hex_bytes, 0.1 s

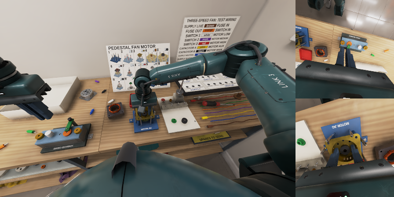R -17 414 309, 1 100 0, -99 1 -17, 38. L -307 242 172, 0 100 0, -99 0 -17, 6. Base. Head -10 45. Camera 471, 0 71 71, 100 0 0

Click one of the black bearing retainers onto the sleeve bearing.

8008027FA800800800A38800800800800800800ED0800800800800800
